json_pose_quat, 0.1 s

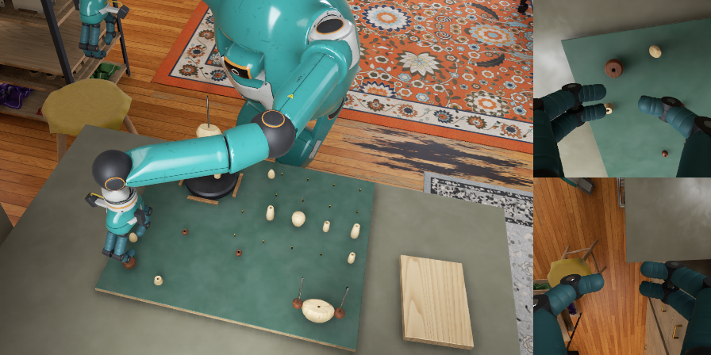R 423 -198 256, 1 0 -100, 86 51 1, 35, tips 0 -27 129, 12 26 131, -12 25 131. L 663 198 87, -1 0 -100, -94 -34 1, 32, tips 0 25 130, 12 -24 131, -12 -24 131. Base. Camera 940 777 990, -51 -42 -75, -68 73 5
{"right": {"position": [0.423, -0.198, 0.256], "rotation": [0.004, 0.494, 0.869, 0.003], "gripper": 0.035, "thumb": [0.000, -0.027, 0.129], "index": [0.012, 0.026, 0.131], "middle": [-0.012, 0.025, 0.131]}, "left": {"position": [0.663, 0.198, 0.087], "rotation": [0.003, 0.817, -0.576, -0.004], "gripper": 0.032, "thumb": [0.000, 0.025, 0.130], "index": [0.012, -0.024, 0.131], "middle": [-0.012, -0.024, 0.131]}, "base": [0.000, 0.000, 0.000]}

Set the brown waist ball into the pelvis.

{"right": {"position": [0.423, -0.198, 0.255], "rotation": [0.003, 0.494, 0.869, 0.004], "index": [0.012, 0.025, 0.131]}, "left": {"position": [0.678, 0.190, 0.070], "rotation": [0.000, 0.819, -0.573, -0.001], "gripper": 0.031}}
